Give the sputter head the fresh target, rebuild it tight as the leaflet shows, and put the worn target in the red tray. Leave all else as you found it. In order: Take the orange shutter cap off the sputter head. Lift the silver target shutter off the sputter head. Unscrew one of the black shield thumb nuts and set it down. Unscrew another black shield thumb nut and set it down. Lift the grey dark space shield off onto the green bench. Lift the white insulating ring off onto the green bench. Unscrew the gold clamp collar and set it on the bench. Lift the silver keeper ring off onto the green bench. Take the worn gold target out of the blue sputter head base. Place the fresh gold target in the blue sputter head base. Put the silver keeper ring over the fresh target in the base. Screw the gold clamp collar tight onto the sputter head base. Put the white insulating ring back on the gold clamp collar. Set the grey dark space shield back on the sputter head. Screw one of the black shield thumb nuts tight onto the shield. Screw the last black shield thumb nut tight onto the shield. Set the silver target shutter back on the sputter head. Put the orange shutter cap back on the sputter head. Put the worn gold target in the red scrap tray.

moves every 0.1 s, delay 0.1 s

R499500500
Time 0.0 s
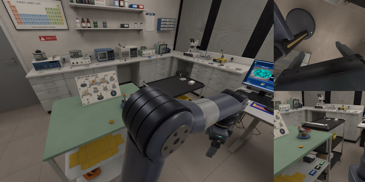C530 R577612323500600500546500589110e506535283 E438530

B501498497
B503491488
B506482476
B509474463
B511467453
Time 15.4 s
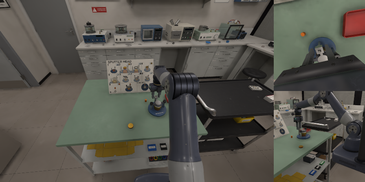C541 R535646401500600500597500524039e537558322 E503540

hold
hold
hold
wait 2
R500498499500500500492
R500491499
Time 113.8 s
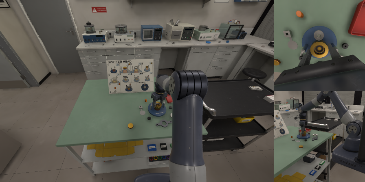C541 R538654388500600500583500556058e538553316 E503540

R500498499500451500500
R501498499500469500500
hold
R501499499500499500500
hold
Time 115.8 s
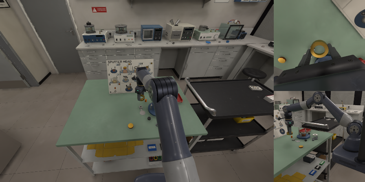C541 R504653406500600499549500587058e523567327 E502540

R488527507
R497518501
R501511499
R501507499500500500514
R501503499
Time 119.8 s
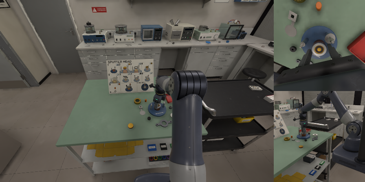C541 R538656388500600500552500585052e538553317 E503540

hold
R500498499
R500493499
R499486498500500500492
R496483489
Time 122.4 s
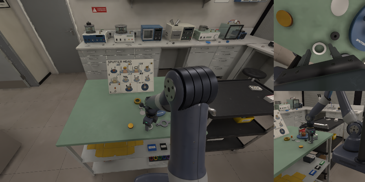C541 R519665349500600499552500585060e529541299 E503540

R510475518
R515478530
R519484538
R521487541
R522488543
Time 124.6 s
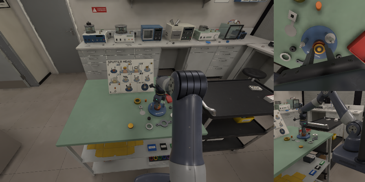C541 R538656388500600500552500586037e538553317 E503540

R500483499
R500473500
R500468500
R508471499
R523478499
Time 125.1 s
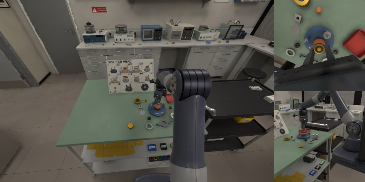C541 R538645388500600500552500586037e538550313 E502540

R536488498
R545496498500501500500
R546506499
R544518498
R541525498500500500500
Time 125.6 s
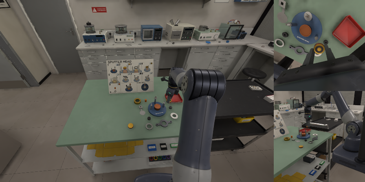C541 R559643388500600500552500585037e546549312 E503540

R541527498
R536528498
R529532498
R519531498
R508523499
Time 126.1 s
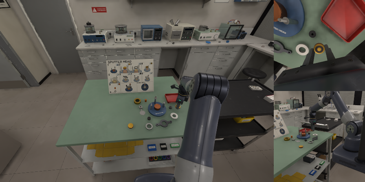C541 R578660387500600500553500585037e557557318 E503540

R501514499
R500509499
R500505499500500500515
hold
hold
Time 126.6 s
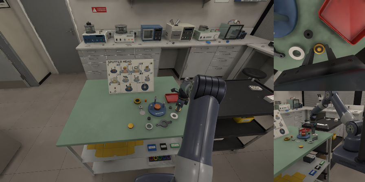C541 R579666387500600500553500585045e559561321 E503540

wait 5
R499500499
hold
hold
hold
R500492499
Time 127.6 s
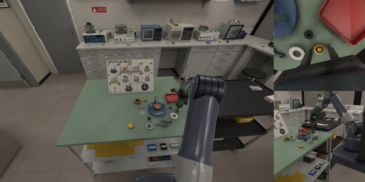C541 R579667387500600500553500585052e559561321 E503540

R498484498500500500504
R487479494
R474480489
R461486484
R452493480
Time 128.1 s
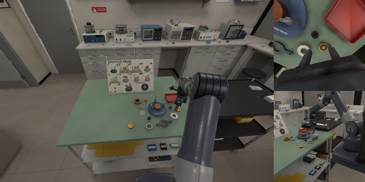C541 R573659385500600500553500585056e555556317 E502540

R449497479
R449497479
R449497479
R448497479
R450498480
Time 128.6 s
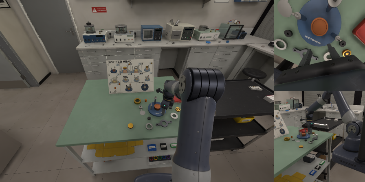C541 R546657374500600500553500585056e542546308 E502540

R449498479
R450497479
R450497480
R449498479
R448498479
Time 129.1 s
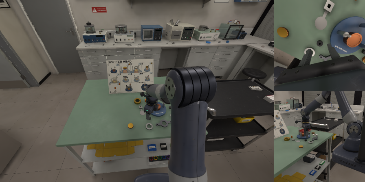C541 R518656363500600500553500585056e530542301 E502540

R449497479
R451499479
R458507482500500501500
R469514487
R484514493
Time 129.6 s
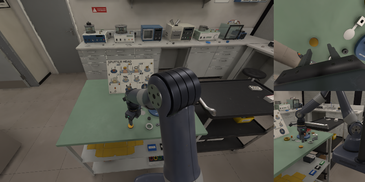C541 R491657352500600500553500585056e518541297 E503540

R495510498
hold
hold
R501499499
hold
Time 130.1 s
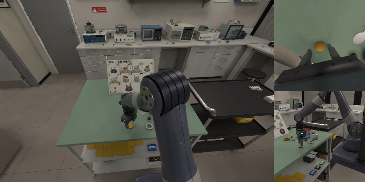C541 R487661350500600500553500585056e515543298 E503540

hold
hold
R502499500
hold
R501500500
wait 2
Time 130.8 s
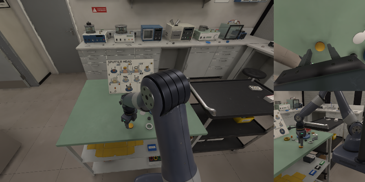C541 R487662350500600500553500585056e515543299 E502540

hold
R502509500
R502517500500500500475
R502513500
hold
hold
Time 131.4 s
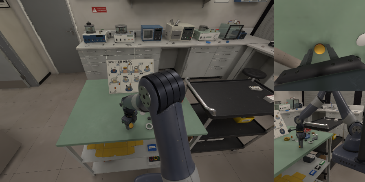C541 R487666351500600499553500585045e514546301 E503540

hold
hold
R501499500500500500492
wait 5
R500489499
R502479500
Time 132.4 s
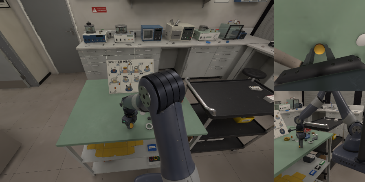C541 R487666351500600499553500585037e514546301 E502540

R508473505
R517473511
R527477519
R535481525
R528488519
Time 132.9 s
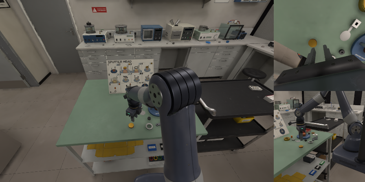C541 R496653357500600500553501585029e520541297 E503540

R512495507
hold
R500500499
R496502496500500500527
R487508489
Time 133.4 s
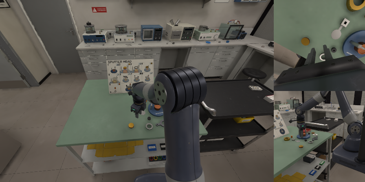C541 R501651361500600499553501585029e523541298 E503540

R480515484
R478520483501500500500
R482520486
R491515492
R499508498
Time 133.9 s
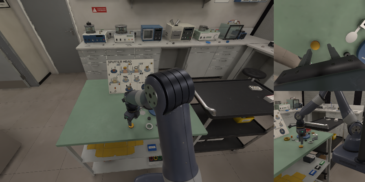C541 R491660354500600500553500585056e518543299 E503540

hold
hold
R501499499
hold
R499504497
R494512493
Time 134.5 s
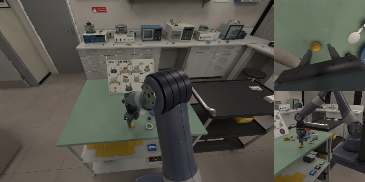C541 R491662353500600500553500585056e517544300 E503540

R492515492
R496509495
R500501499
hold
R501499500500500500475
hold
